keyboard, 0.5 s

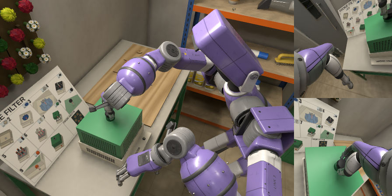R -128 673 566, -1 100 1, -35 -2 94, 35, tips 14 21 124, 24 71 126, 6 71 125, -10 43 56. L -3 680 314, 0 100 0, 99 0 12, 96, tips 15 12 123, 21 -106 124, 4 -106 125, -13 -107 122. Base. Camera 882, 3 72 70, 100 -4 0

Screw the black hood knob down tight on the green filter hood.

R> r1 s1 q58 l1 z11 thumb 1 -5 0 index 0 4 0 middle 0 4 0 ring 0 -1 6
